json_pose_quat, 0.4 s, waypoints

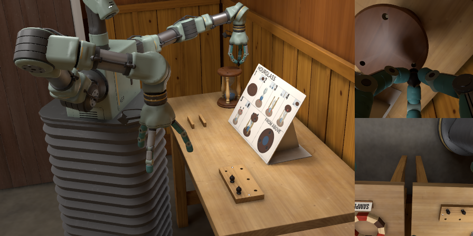R 360 -375 1119, 0 0 -100, 0 100 0, 142, tips 0 -82 147, 71 41 147, -71 41 147. L 378 745 1023, -1 1 -100, -1 100 1, 11, tips 0 14 146, 12 -7 146, -12 -7 146. Base. Camera 751 -1375 1710, -29 86 -42, 95 29 -6
{"right": {"position": [0.360, -0.375, 1.119], "rotation": [0.001, 0.000, -1.000, -0.001], "gripper": 0.142, "thumb": [0.000, -0.082, 0.147], "index": [0.071, 0.041, 0.147], "middle": [-0.071, 0.041, 0.147]}, "left": {"position": [0.378, 0.745, 1.023], "rotation": [0.007, 0.006, -1.000, -0.006], "gripper": 0.011, "thumb": [0.000, 0.014, 0.146], "index": [0.012, -0.007, 0.146], "middle": [-0.012, -0.007, 0.146]}, "base": [0.000, 0.000, 0.000]}

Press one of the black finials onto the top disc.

{"right": {"position": [0.360, -0.376, 1.119], "rotation": [0.000, 0.000, -1.000, -0.001]}, "left": {"position": [0.378, 0.745, 1.011], "rotation": [0.009, 0.006, -1.000, -0.011], "gripper": 0.000, "thumb": [0.000, -0.004, 0.136], "index": [-0.011, 0.004, 0.130], "middle": [0.010, 0.008, 0.130]}}
